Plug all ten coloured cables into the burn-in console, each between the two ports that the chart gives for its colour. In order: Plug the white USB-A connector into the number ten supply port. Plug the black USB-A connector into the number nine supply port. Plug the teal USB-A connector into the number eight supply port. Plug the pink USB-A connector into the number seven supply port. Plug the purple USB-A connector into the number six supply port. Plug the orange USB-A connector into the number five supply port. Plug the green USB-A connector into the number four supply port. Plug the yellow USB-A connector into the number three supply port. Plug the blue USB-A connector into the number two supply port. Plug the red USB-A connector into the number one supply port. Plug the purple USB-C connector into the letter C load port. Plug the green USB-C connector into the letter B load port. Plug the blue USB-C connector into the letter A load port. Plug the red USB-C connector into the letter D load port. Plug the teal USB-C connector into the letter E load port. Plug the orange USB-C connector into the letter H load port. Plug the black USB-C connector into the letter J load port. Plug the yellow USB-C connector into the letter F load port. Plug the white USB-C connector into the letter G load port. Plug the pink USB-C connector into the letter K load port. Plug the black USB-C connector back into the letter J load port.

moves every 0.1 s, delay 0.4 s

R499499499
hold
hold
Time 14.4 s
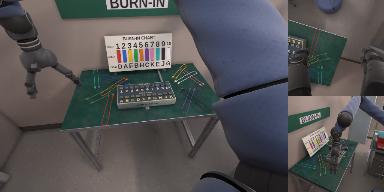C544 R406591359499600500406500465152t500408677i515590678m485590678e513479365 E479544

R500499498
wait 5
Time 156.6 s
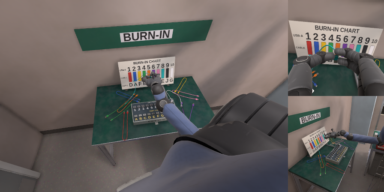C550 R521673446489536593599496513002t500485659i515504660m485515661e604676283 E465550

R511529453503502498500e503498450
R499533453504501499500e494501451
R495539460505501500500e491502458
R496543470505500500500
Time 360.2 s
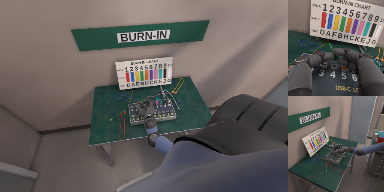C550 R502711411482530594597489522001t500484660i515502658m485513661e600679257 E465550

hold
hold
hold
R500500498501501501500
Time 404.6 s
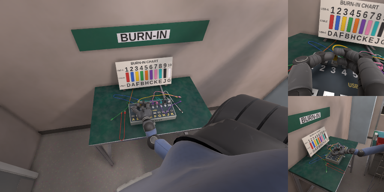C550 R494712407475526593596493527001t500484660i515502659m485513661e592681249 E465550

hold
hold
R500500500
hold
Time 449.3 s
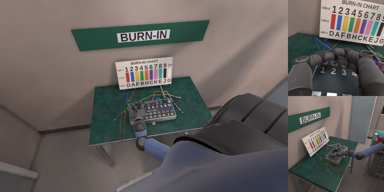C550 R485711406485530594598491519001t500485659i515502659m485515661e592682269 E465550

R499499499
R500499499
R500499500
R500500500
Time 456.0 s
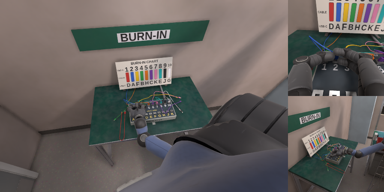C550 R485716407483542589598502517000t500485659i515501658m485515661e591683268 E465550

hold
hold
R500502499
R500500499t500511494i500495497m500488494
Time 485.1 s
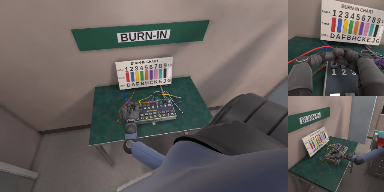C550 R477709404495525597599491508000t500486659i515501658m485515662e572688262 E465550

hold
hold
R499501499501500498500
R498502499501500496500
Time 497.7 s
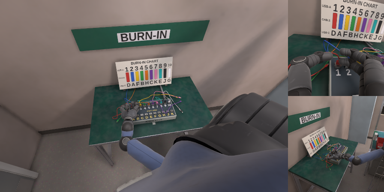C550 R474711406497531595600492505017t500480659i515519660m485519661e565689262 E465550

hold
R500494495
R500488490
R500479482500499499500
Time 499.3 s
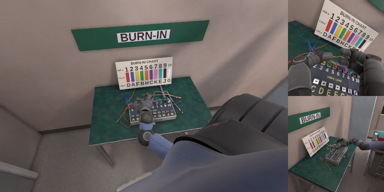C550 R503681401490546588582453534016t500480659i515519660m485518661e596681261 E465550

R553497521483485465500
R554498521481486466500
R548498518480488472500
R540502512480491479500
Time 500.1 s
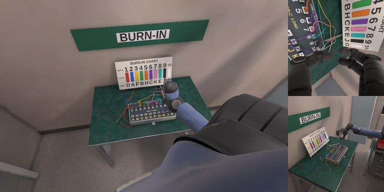C550 R547679416513579559496441580016t500480659i515518660m485518661e612672284 E465550

R537544516476486500500
R529552511480484505500
R521556507484483508500
R513558504488484509500
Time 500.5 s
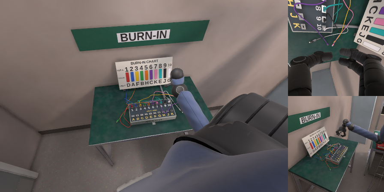C550 R568687423521592532472474592016t500480659i515518660m485518661e590681292 E465550

R507554503492486508500
R503546502496490505500
R500535500499494503500
R499523499
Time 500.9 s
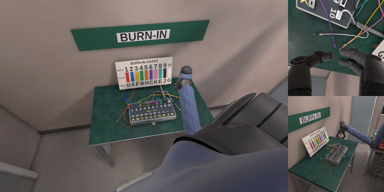C550 R580709427507599508450496587016t500480659i515518660m485518661e563685299 E465550

R498513499
R499505499
hold
hold
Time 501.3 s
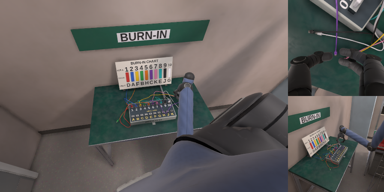C550 R582728428497600502439497579016t500480659i515518660m485518661e553686300 E465550

hold
R500498500499499501500
R501500500498496505500
R502501500496493509500
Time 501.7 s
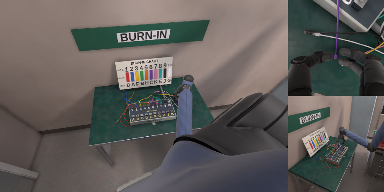C550 R582730428498600502440497580016t500480659i515518660m485518661e553686300 E465550

R501502500496492511500
R501502500496493510500
R500503499498496505500
R500502499
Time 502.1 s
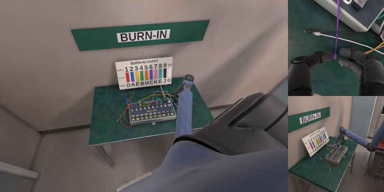C550 R582731428493600500437496577016t500480659i515518660m485518661e548685305 E465550

R500502498
R500502498500500500500
R499502499
R499502499
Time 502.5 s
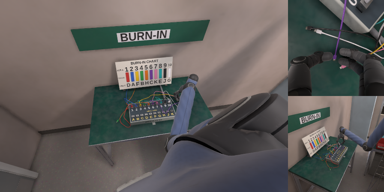C550 R582733428482598495431491572016t500480659i515518660m485518661e544683310 E465550

R500503499
R500502499
R500498499
hold
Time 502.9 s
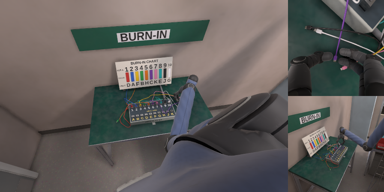C550 R582734428482598495431491572016t500480659i515518660m485518661e544683311 E465550

hold
hold
hold
Rm500501500
hold
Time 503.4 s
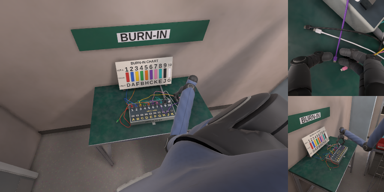C550 R582735428482598495431491572016t500480659i515518660m485518660e544683310 E465550

R499499499500499500500
R499499499500498500500t500503500i500497500m500497500
Rt500505500i500495500m500495500
Ri500495500
R500499498t500504500i500495500m500495500
Rt500504500i500495500m500495500
Ri500495500
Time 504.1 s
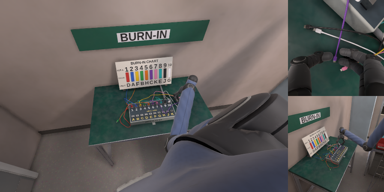C550 R582735428482598494430491571014t500481659i515517660m485517660e544683311 E465550

R499500499t500498500i500495500m500501501
Ri500494499
Ri500494499m500502500
R500499498i500494499
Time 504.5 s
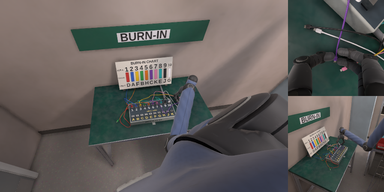C550 R582735428482598495430491571004t500486659i515512661m485513660e544683311 E465550

Rt500502499i500499499m500499500
Rt500504498i500499498m500497499
Rt500506498i500498498m500495499
Rt500504499i500499499m500497500
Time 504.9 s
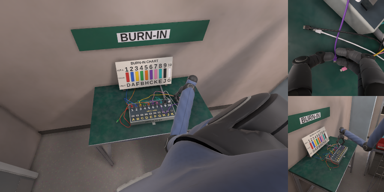C550 R582735428482598495430491571004t500484658i515507661m485513659e544683311 E465550

R500500499
Ri500498499
R500499499
hold
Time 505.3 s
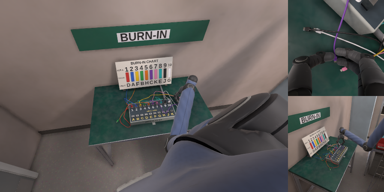C550 R582735428482598495430491571001t500486658i515506660m485513659e544683310 E465550

hold
hold
R499498499
R499496499m500497499
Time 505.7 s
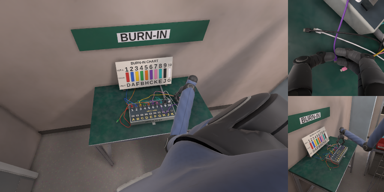C550 R582735428482598495430491571001t500486658i515506660m485513660e544683311 E465550

R500493499
R500490499m500497499
R500488498t500503499m500497499
R500487498i500497499
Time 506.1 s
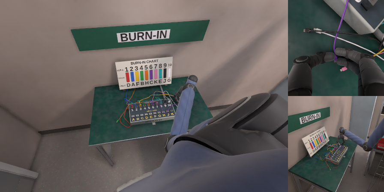C550 R582735428482598495430491571001t500486658i515506660m485513660e544683311 E465550

R500491499t500503499i500496498m500496498
Rt500504499m500495498
Rt500504498i500496497
Rt500505498i500495497m500494497
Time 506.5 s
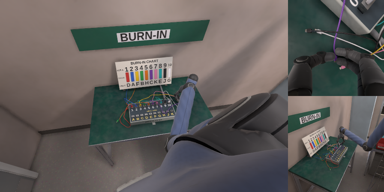C550 R582731428482598495430491571000t500487658i515506660m485512660e544683311 E465550

hold
hold
hold
hold
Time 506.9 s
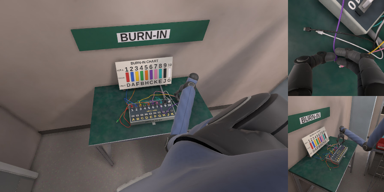C550 R582730428482598494430491571000t500488657i515505660m485512661e544683311 E465550

hold
R500498498
R502498496500502500500
R506497492500506500500
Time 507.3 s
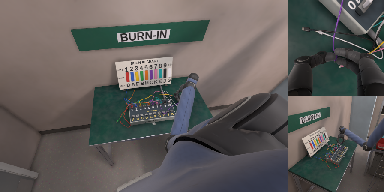C550 R582730428482598494430491571000t500488657i515505660m485512661e544683311 E465550

R511497485500511500500
R515497478500516500500
R519496472500520500500
R520496469500522500500
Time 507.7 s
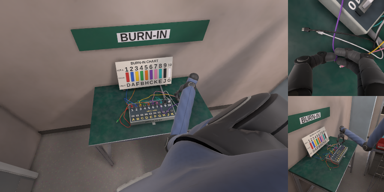C550 R583730427482598495432491572000t500488657i515505660m485512661e544683310 E465550

R518497467500524500500
R516498465500524500500
R512498463500524500500
R508498462499524499500
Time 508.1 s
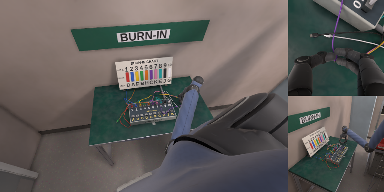C550 R590729418481598500452491587000t500488657i515505660m485512661e543686301 E465550

R504498462499524499500
R502499461499523500500
R501499461499523500500
R499498462500523500500
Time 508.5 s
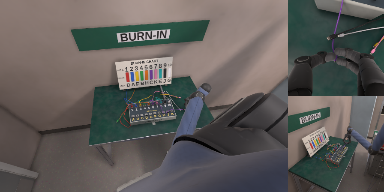C550 R595728403482598507486490599000t500488657i515505660m485512661e540689287 E465550

R498497465500521500500e496501466
R498498470499518500500
R499498479499513500500
R499499487500508500500
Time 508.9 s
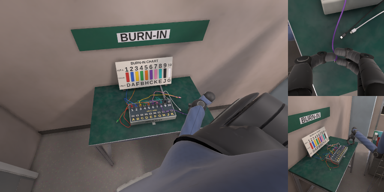C550 R597728388486598512522491597000t500488657i515505660m485512661e536690271 E465550

R499499494
hold
hold
R500502499498500498500
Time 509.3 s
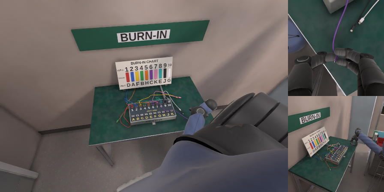C550 R596727377489598516544491589000t500488657i515505660m485512661e534690261 E465550

R499507500495499496500
R499511500493498494500i500496498
R499513499493497493500
R500511499494497494500
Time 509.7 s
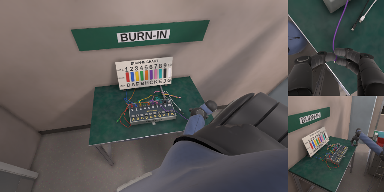C550 R596728376490598515545491589000t500488657i515505660m485512661e537690259 E465550

R499507499496498497500
R499502500499500499500t500501499i500500499m500497498
Rt500496501i500508500m500502499
Rt500493501i500512500m500506499
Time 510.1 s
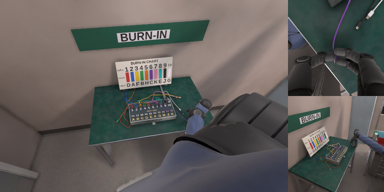C550 R596733376499600505542496591000t500488657i515504660m485511661e556690253 E465550

Rt500493501i500512500
Ri500507500
hold
hold
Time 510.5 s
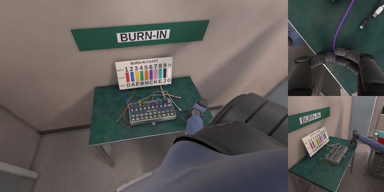C550 R596735376501600502542497591001t500486658i515508660m485512660e558689253 E465550

hold
hold
Rt500501500
R500500498
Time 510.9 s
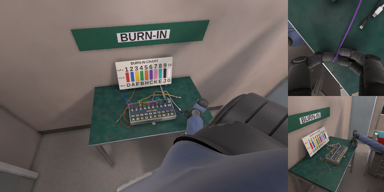C550 R596735376501600503542497591014t500481658i515517660m485517660e558689253 E465550

R500501498
R499502499
hold
R500498499
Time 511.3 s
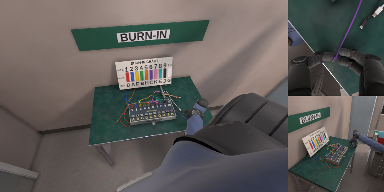C550 R596735376501600503542497591014t500481658i515517660m485517660e558689253 E465550

R500498499t500499501
hold
hold
hold
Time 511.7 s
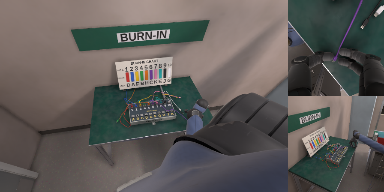C550 R596736376501600503542497591013t500482658i515517660m485517660e557689253 E465550

hold
Rt500498500i500501500m500501500
R500498499500505500500
R499498500499513500500
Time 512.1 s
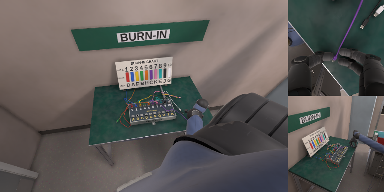C550 R596735376501600503542497591014t500481658i515517660m485517660e557689253 E465550

R500497500499517499500
R500497500500517499500
R500498500500511500500
R499501500
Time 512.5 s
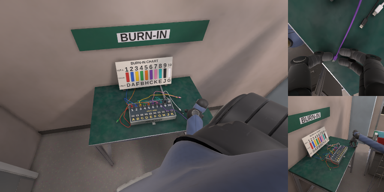C550 R595735376501600502549498587016t500480659i515518660m485518660e560689253 E465550

R500502499500501500500t500501500
R500503499
R500498499
hold
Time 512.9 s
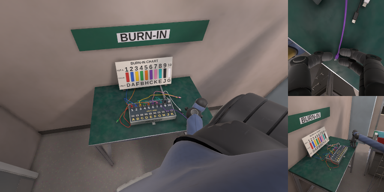C550 R595736377502600501563498578016t500479658i515518660m485518660e564689253 E465550

hold
hold
hold
hold
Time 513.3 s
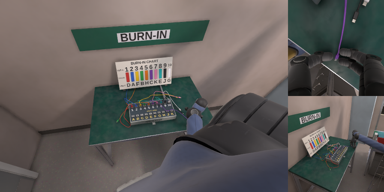C550 R596736377502600501564498577015t500480658i515518660m485518660e564689253 E465550

R499498500499501502500t500501500m500499500
R500497502496503506500t500503499i500498499m500498499
R500496503493505509500t500504498i500497499m500496499
R500496503491505510500t500500501i500499501m500500501
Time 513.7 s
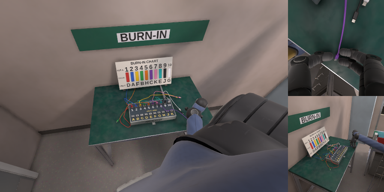C550 R596735377502600501563498577015t500481658i515518660m485518660e564689253 E465550

R500495504492504509500t500498501m500501501e488502532
R501496502494504507500i500501501e462504531
R500497501496503505500e445503532
R498499499e444500530
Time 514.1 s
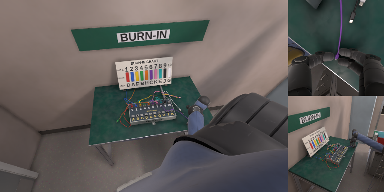C550 R595735378491599493567512573010t500483657i515516659m485516659e563689262 E465550

R498499498e465498519
R499500498
R501500499500500500500
Re499500505
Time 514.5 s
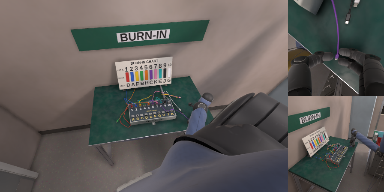C550 R595734379482597487569522569014t500481659i515517660m485517660e542690275 E465550

hold
hold
hold
R499501498505501497500
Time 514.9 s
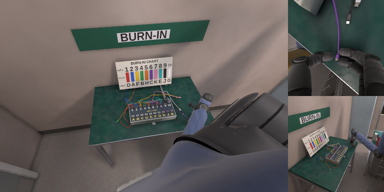C550 R595734379482597487569523569014t500481659i515517660m485517660e539690277 E465550

R499502498511502494500
R500498499500500500500m500501501
R500497499
hold
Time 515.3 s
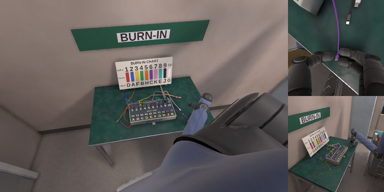C550 R595735378483598489569519569014t500481659i515517660m485517659e538690275 E465550

hold
hold
hold
R499498501500501500500
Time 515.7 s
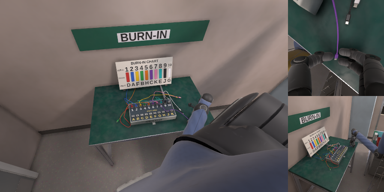C550 R595735379483598489569520569014t500481658i515517660m485517660e538690275 E465550

R498498503500502500500
R498498503
R499499502
hold
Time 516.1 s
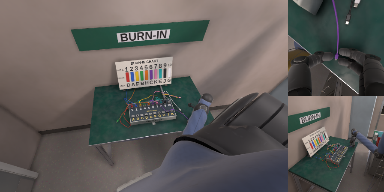C550 R595734379483598489570520569014t500481658i515517660m485517660e538690276 E465550

hold
hold
hold
R499499499501500499500
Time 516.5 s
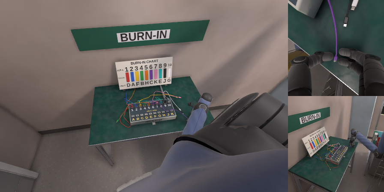C550 R595734380483598489571520568014t500481658i515517660m485517660e538690276 E465550

Rt500505500i500495500m500495500
R500499498
Rt500505500i500495500m500495500
Rt500504500i500495500m500495500
Rt500503500i500495500m500495500
R499499499t500498500i500495500m500499500
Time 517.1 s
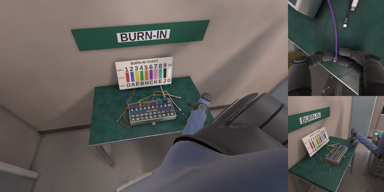C550 R595734380484598490571518568010t500483659i515515660m485515660e538690275 E465550

Rt500498500i500494500
R499500499i500494499m500501499
Rt500501499i500499499m500499499
Rt500503498i500499498m500497499
